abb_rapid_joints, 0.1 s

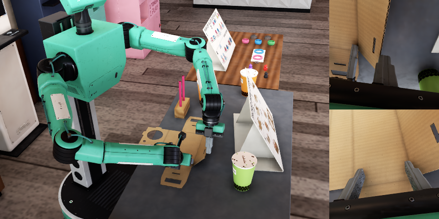R joints 73 38 -93 80 -54 58 -81, 618 -101 18, -19 70 -69, 97 26 0, 74. L joints 88 8 -101 62 99 -65 -22, 716 -48 72, 8 -24 -97, 97 26 1, 0. Torso joints 603. Base. Camera 1229 -1093 1028, -48 69 -54, 84 54 -5
T_ROB_R: MoveAbsJ [73.1,37.8,-93.1,80.0,-53.5,58.4,-81.2], vmax, fine, tool0;
T_ROB_R: g_MoveTo 74.0;
T_ROB_L: MoveAbsJ [88.0,8.0,-101.3,62.5,98.6,-64.8,-22.4], vmax, fine, tool0;
T_ROB_L: g_MoveTo 0.0;
Set_torso [603.1];
Set_base [0.0,0.0,0.0];

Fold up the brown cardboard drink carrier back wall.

T_ROB_R: MoveAbsJ [72.6,37.3,-93.8,79.6,-54.4,57.8,-81.1], vmax, fine, tool0;
T_ROB_L: MoveAbsJ [89.3,8.7,-101.9,65.7,99.5,-64.7,-20.2], vmax, fine, tool0;
T_ROB_L: g_MoveTo 0.4;
Set_torso [604.1];
Set_base [0.1,0.1,0.0];
